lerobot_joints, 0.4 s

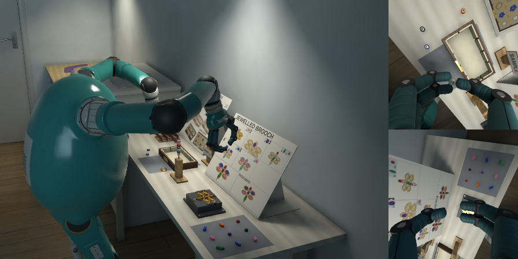R joints 83 95 -61 125 -90 83 34, 420 -336 269, 32 -7 -94, -90 -32 -29, 22, tips 0 -20 130, 12 19 131, -12 19 130. L joints 75 74 -68 136 -102 81 45, 354 208 139, 17 -1 -98, 82 -56 15, 5, tips 0 13 129, 12 -11 130, -12 -8 130. Torso joints 484. Base. Camera -249 -1582 846, 38 86 -34, 92 -39 2
{"right_j1.pos": 83.1, "right_j2.pos": 94.6, "right_j3.pos": -60.6, "right_j4.pos": 124.5, "right_j5.pos": -90.2, "right_j6.pos": 82.8, "right_j7.pos": 33.9, "right_grip.pos": 17, "right_thumb_x.pos": 0.0, "right_thumb_y.pos": -19.8, "right_thumb_z.pos": 129.8, "right_index_x.pos": 11.5, "right_index_y.pos": 19.1, "right_index_z.pos": 130.5, "right_middle_x.pos": -11.5, "right_middle_y.pos": 18.7, "right_middle_z.pos": 130.4, "left_j1.pos": 74.9, "left_j2.pos": 74.1, "left_j3.pos": -67.6, "left_j4.pos": 135.5, "left_j5.pos": -102.2, "left_j6.pos": 81.5, "left_j7.pos": 45.4, "left_grip.pos": 4, "left_thumb_x.pos": 0.0, "left_thumb_y.pos": 13.0, "left_thumb_z.pos": 129.0, "left_index_x.pos": 11.5, "left_index_y.pos": -11.2, "left_index_z.pos": 130.2, "left_middle_x.pos": -11.5, "left_middle_y.pos": -7.6, "left_middle_z.pos": 129.7, "t1.pos": 484.2, "forward.pos": 0.0, "left.pos": 0.0, "turn_left.pos": 0.0}

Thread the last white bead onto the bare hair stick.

{"right_j1.pos": 83.1, "right_j2.pos": 94.7, "right_j3.pos": -60.7, "right_j4.pos": 124.5, "right_j5.pos": -90.1, "right_j6.pos": 82.7, "right_j7.pos": 33.9, "right_grip.pos": 17, "right_thumb_x.pos": 0.0, "right_thumb_y.pos": -19.8, "right_thumb_z.pos": 129.9, "right_index_x.pos": 11.5, "right_index_y.pos": 18.5, "right_index_z.pos": 130.4, "right_middle_x.pos": -11.5, "right_middle_y.pos": 18.8, "right_middle_z.pos": 130.3, "left_j1.pos": 83.0, "left_j2.pos": 60.6, "left_j3.pos": -64.0, "left_j4.pos": 134.4, "left_j5.pos": -100.8, "left_j6.pos": 86.8, "left_j7.pos": 57.8, "left_grip.pos": 3, "left_thumb_x.pos": 0.0, "left_thumb_y.pos": 12.3, "left_thumb_z.pos": 128.8, "left_index_x.pos": 11.5, "left_index_y.pos": -10.1, "left_index_z.pos": 129.9, "left_middle_x.pos": -11.5, "left_middle_y.pos": -7.9, "left_middle_z.pos": 129.8, "t1.pos": 484.2, "forward.pos": 0.0, "left.pos": 0.0, "turn_left.pos": 0.0}
